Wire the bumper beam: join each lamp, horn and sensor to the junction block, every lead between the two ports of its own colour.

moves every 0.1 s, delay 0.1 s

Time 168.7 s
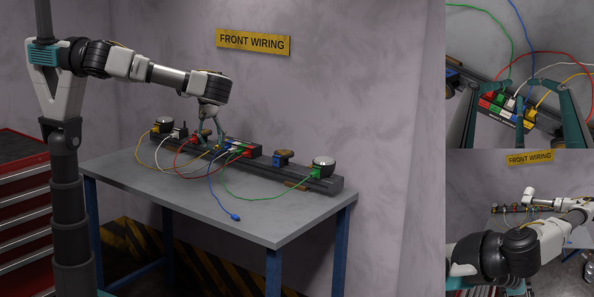C519 R495694802524597508438508578038t500474700i522513699m478513699e493609705

R501508445500527500500
R503509445501527500500
R503509445501527500500
R504509446501526499500
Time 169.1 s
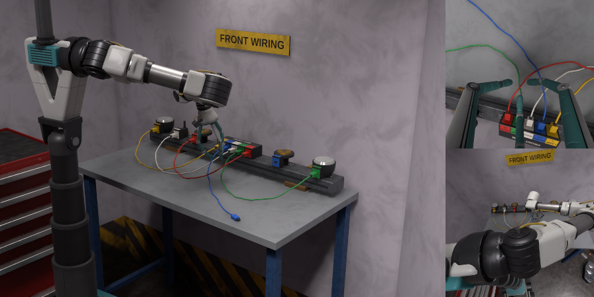C519 R496697782525597502466507594038t500474700i522513699m478513699e492607693

R505508446500526499500
R506509446500526499500
R507508446500526500500
R507509446500526500500
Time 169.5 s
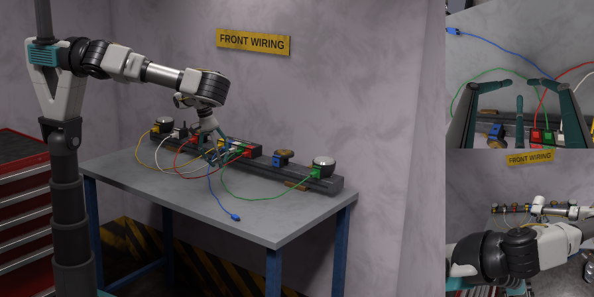C519 R498700765526597495493507600038t500474700i522513699m478513699e490602682

R507509446500527500500
R507509446500527499500
R507509447500527499500
R507509446500526499500
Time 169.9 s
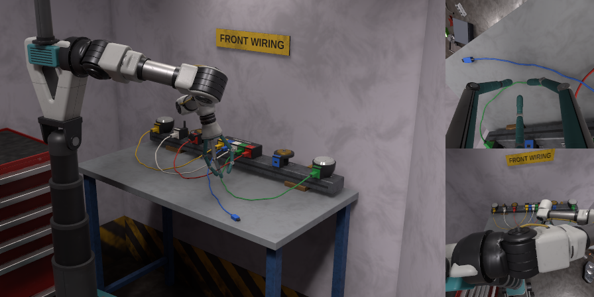C519 R500703750524597489519507598038t500474700i522513699m478513699e488596673

R507509446500526499500
R507509446500526499500
R508510446500526499500
R508511447500526499500
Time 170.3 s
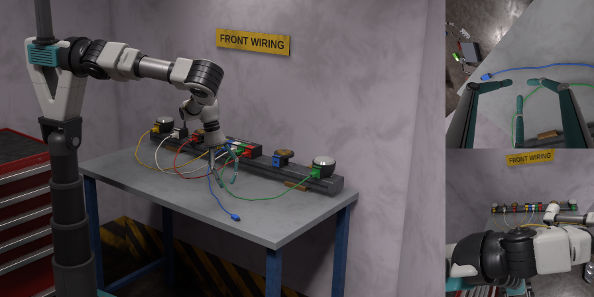C519 R503707731520596482548506587038t500474700i522513699m478513699e484589665

R508511448500526499500
R508513453500524499500
R509515458500521499500
R509517467500515499500
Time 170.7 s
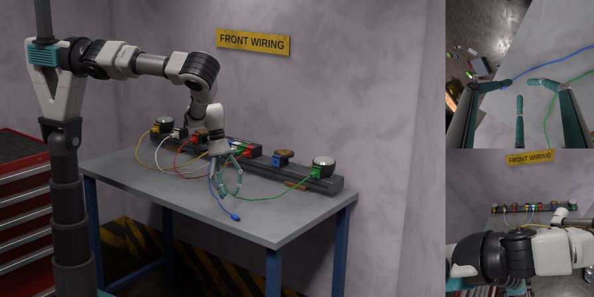C519 R506711715516596478570505572038t500474700i522513699m478513699e482584661

R509517475500510500500
R506512485500506500500
hold
hold
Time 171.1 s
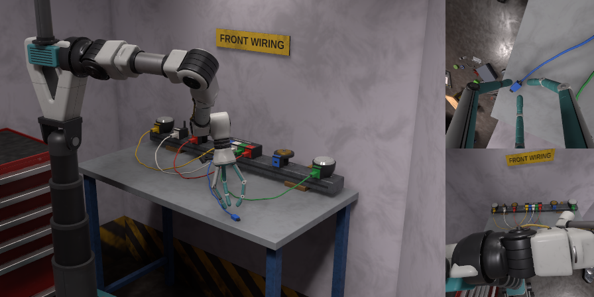C519 R508716709513596476576505565038t500474700i522513699m478513699e482584660

hold
hold
R503504496500499500500
R506510493
R508516491500498500500
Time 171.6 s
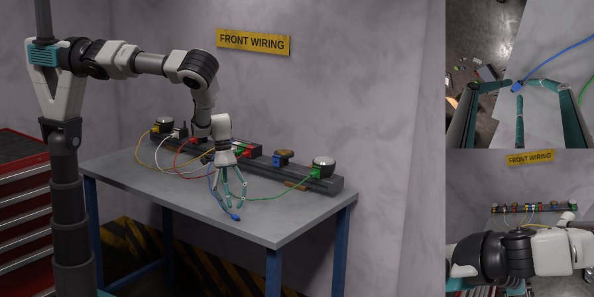C519 R509717708513596476576505565038t500474700i522513699m478513699e482584661

R507518492
R504516494500498499500
R501513497
R500508498
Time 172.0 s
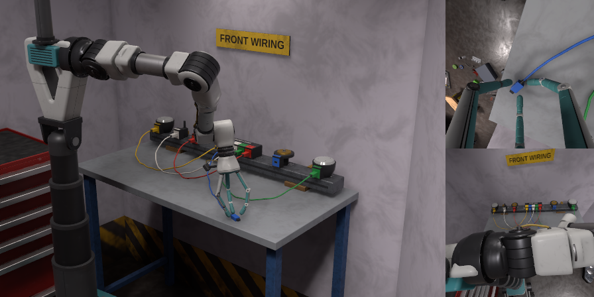C519 R511722706514596476575505566038t500474700i522513699m478513699e483586662

Ri501501501
hold
Rt500504499i501501502m501499500
Rt500509500i496498502m506496501
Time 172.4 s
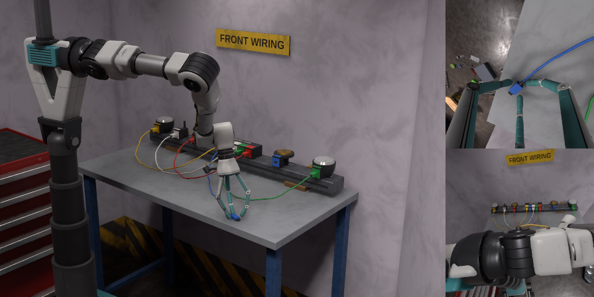C519 R511723706515596477574504567035t500475700i520511698m478513699e483586662

Rt500505500i493497502m509495500
Rt500504500i499499502m504498500
Rt500501500
Rt500506498i499498499m505497498
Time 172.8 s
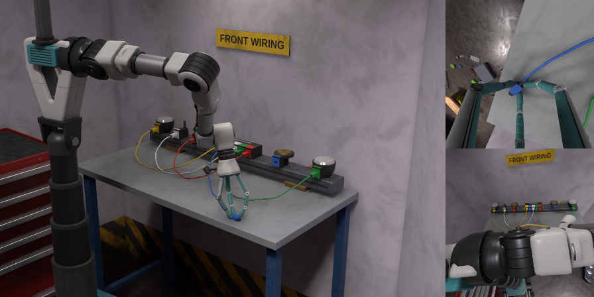C519 R512724706515596477575505566022t500481700i513508698m484510699e483587662

Rt500510497i493495498m512493496
Rt500513496i488492496m515491495
Rm511491495
Rt500513496m508490496
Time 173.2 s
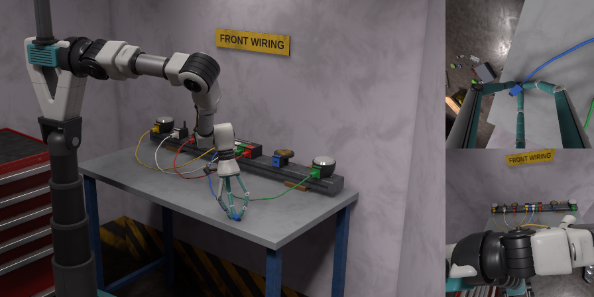C519 R512724706514596477575505566015t500483699i510507697m490509698e483587662

hold
Ri492492497m507489496
hold
hold
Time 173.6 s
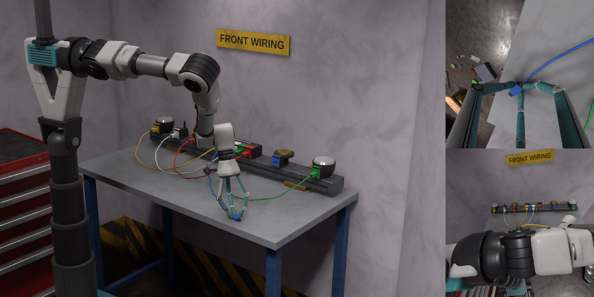C519 R512724706515596477575505566015t500483699i510507697m490509698e483587662

R498493500500499500500t500518494i486488494m514485493
R499486500500497500500t500520493i485487493m515484492
R499478502500492500500t500517494i489488494m512486494
R500473504500488500500t500514496i493490497m508488496e493488488
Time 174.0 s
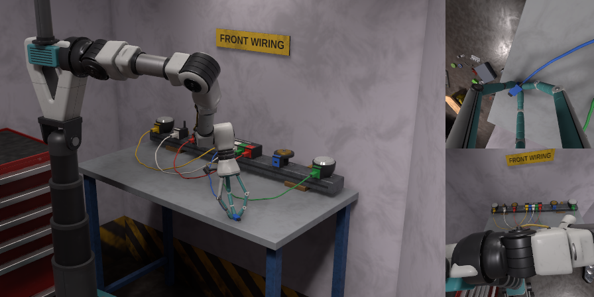C519 R512721706515596477573505568014t500483699i509507697m490508698e482585661

R501471510500483501500
R503472515500479501500t500515495i493490496
R507476522499476501500i493490496m508488496
R509480529499475501500
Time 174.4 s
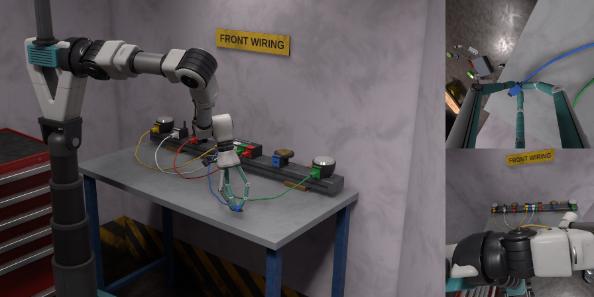C519 R513713710519596480557506582015t500483699i509507697m489508698e480582658

R511483532499474501500
R511484534499474501500
R511485534500473501500
R511485534500473500500t500516495i494489496m507488496
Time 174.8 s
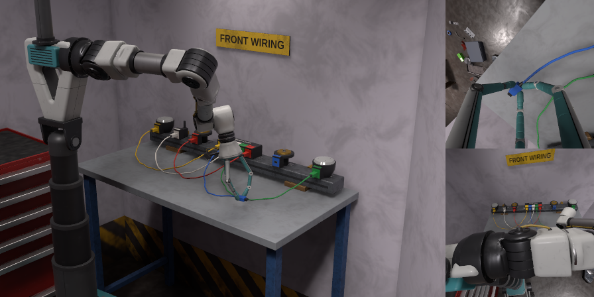C519 R517709719522596484536507593015t500483699i509507697m489508698e481583660

R511485533500473500500
R512484533499474500500
R512484533499474500500
R512484534499474500500
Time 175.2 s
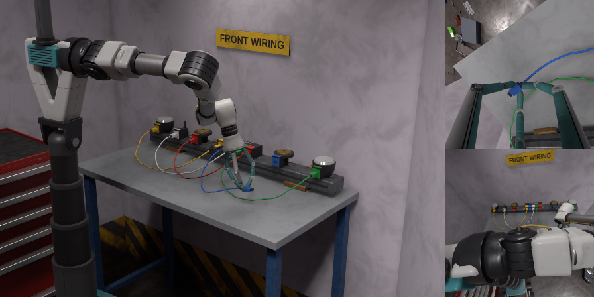C519 R521704730525596491508508599015t500483699i509506697m489508698e483585662

R511485533499473500500t500517494i495489496m506487496
R511485533499473500500
R512485533499473500500t500515495i490493495m514491494
R513486534500473500500
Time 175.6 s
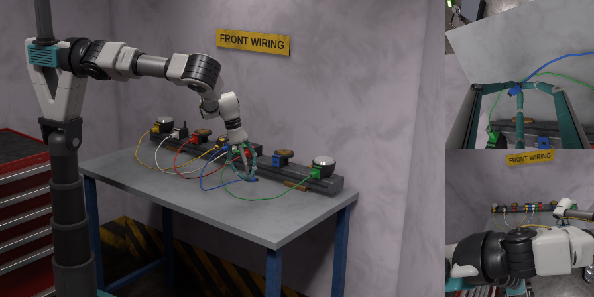C519 R526700742526596498475509597015t500483699i509507697m489508698e484588665

R513486534500474500500
R513487534499474500500
R514488534499474500500
R514489534499473500500
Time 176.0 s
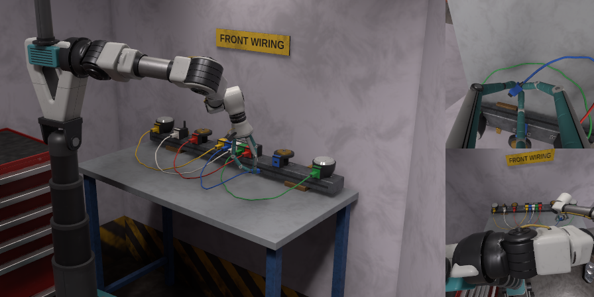C519 R531696753526597504449510586014t500484699i509508697m492509698e486591669

R516492533499473500500
R517494533499473499500
R518500531499474499500e508511521
R518506529499475499500
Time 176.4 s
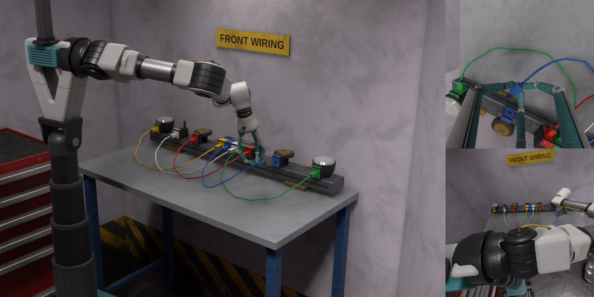C519 R536695764523597510427511568014t500484699i509508697m492509698e488595674

R519512528500479499500
R518517527500483499500
R515518524
R511515520
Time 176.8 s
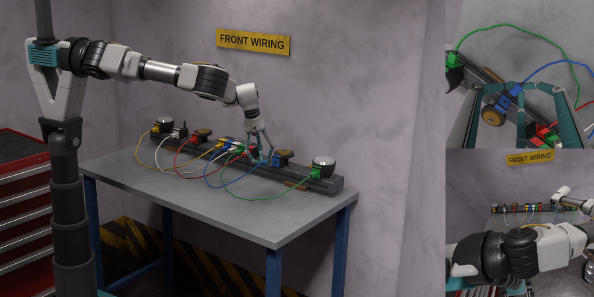C519 R542699773521597514415511551014t500484699i509508697m492509698e491599682

R506509513
hold
hold
R498499500500500500500
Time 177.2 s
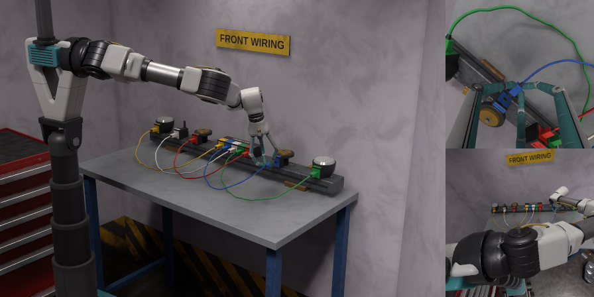C519 R544702776521597515414511550014t500484699i509508697m492509698e491602686

hold
hold
R501498502
R504498505499502500500
R506498507
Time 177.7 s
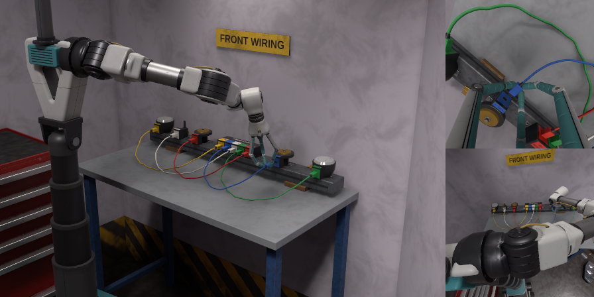C519 R545702777521597514415511551014t500484699i509508697m492509698e492602687

R507498509
R506498508
R506498507
R505498507
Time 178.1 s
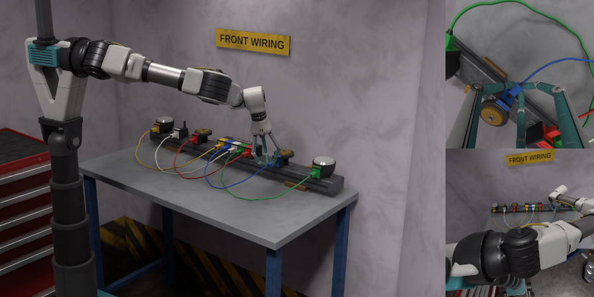C519 R547702779521597513415511552014t500484699i509508697m492509698e492604690

R505498507i490491496m510489495
R503498506
Rt500515496i488490495m511488495
Rt500517495i484489493m512486494
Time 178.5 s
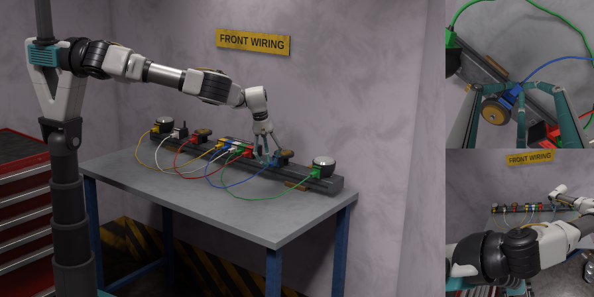C519 R548702780521597513415511552014t500484699i510507698m493509697e492605692

Rt500519494i482488492m514485493
Rt500520493i480488491m515484492
Rm514484492
R500498503
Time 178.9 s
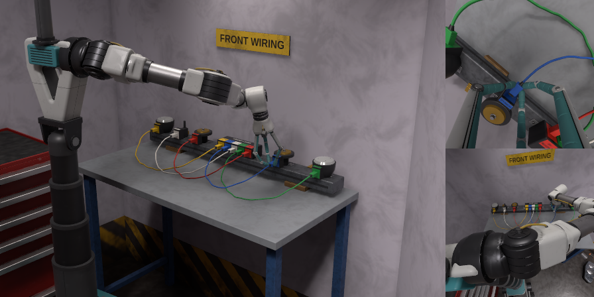C519 R548702780521597513415511552013t500484699i510507697m493509697e492605692

R502497507
R503496511
R504495515t500521492i479487490m514483492
R504495516
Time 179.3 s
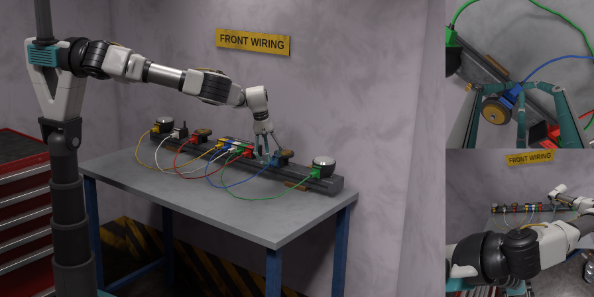C519 R549702781521597512415512552013t500484699i510507697m494509697e493605694

R505495516m514483492
Rt500523492i479486490m519484490
R502496512t500524491i476485489m520483489
Rt500525491i475485489
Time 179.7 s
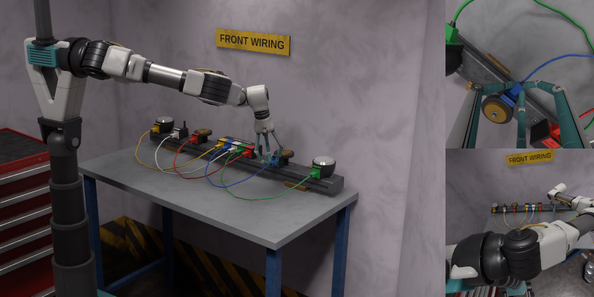C519 R550702782521597512416512552013t500484699i511507697m497509697e493606696

hold
Rt500524491
Ri476486489m516483490
hold
R501497510t500523492i477487490m515484491
R499498504
R497499497t500518494i482490493m512487493
R496499496t500506498i494496498m504496498
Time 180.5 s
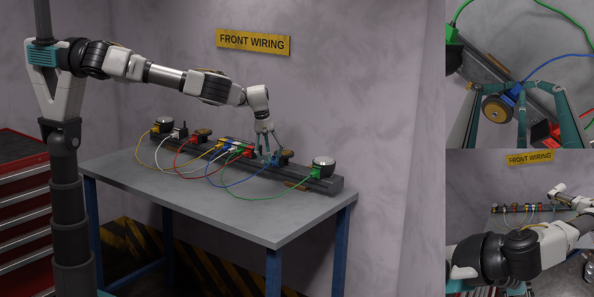C519 R550702782521597512416512552013t500484699i511507697m497509696e493606695

R496499496t500499500i501500500m499500500
R496499496t500499500i503500500m499500500
R496498496t500499500i503501501m499501500
R494490494t500498500i503501501m498501500
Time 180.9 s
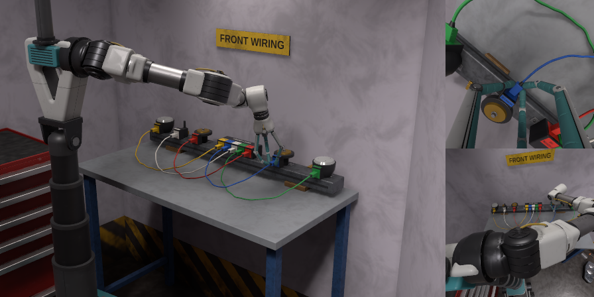C519 R549702781521597513415512552017t500481699i512508697m495511697e493605693

R492481492i503501501
R487469486t500492500i509504500m487504501
R480462480t500487500i514507501m481506502
R472457471t500486500i515508501m479506502
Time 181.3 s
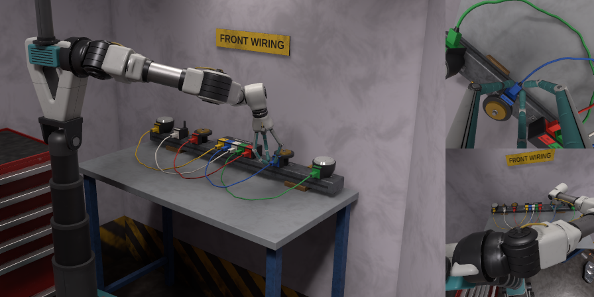C519 R546695778522597513415512552037t500472699i522512698m483515698e492601687

R464456464t500492500
R459458458m493502500
R456462455m497501500
R458467457i501501500
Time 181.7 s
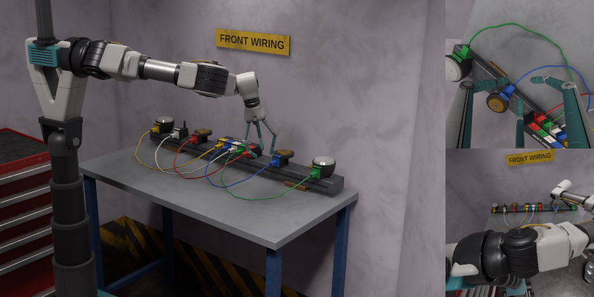C519 R537684768522597514415512552058t500464699i531517699m470518699e488591672

R462472461
R469479469
R475484476
R484490485
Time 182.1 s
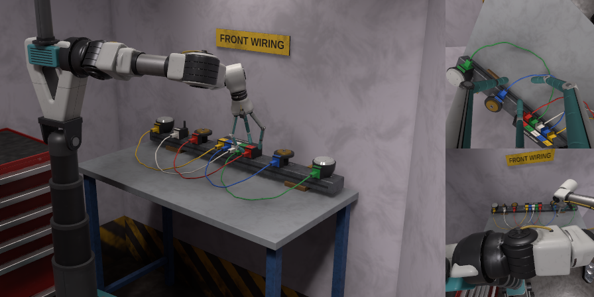C519 R525675755522597514415512552059t500464699i532518699m469518699e482582660

R491494492
hold
hold
hold
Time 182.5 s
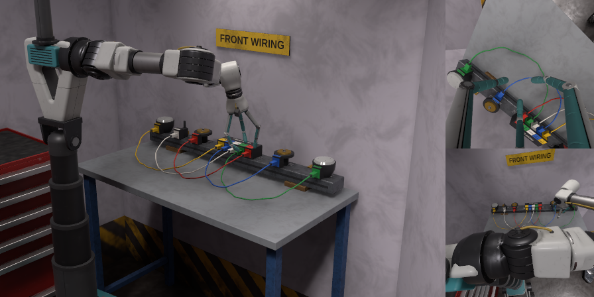C519 R523674753521597514415512552059t500464699i532518699m469518699e480581659

hold
hold
hold
hold
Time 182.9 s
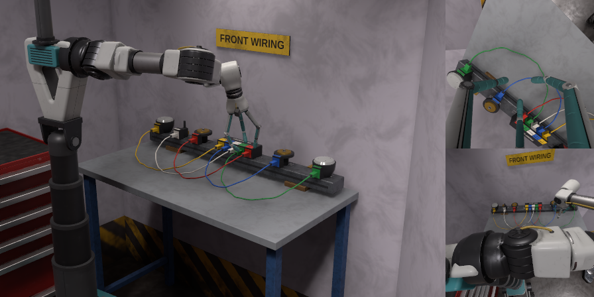C519 R523674753521597513415512552059t500464699i532518699m469518699e480581659

hold
hold
hold
